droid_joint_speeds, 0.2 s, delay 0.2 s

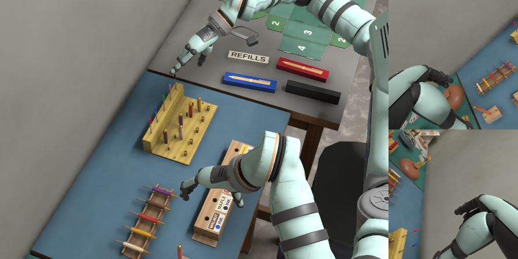R joints 80 63 -42 111 92 -64 27, 557 -88 1109, 39 17 -90, 50 79 37, 60, tips 13 -11 103, 13 87 104, 5 37 63. L joints 87 101 -34 126 133 -109 88, 407 288 1170, 0 0 -100, -100 0 0, 81, tips 13 10 103, 18 -89 104, 3 -90 105. Torso joints 205. Base. Camera 319 777 1999, 15 -60 -78, -97 -24 0

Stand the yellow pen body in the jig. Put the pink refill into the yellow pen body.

[-0.07, -0.02, 0.19, -0.05, 0.70, -0.83, 0.29, 0.26, 0.000, 0.000, 0.000, 0.000, 0.000, 0.000, 0.000, 0.000, 0.000, 0.00, 0.00, 0.00, 0.00, 0.00, 0.00, 0.00, 0.00, 0.000, 0.000, 0.000, 0.000, 0.000, 0.000, 0.000, 0.000, 0.000, 0.000, 0.000, 0.000, 0.00]
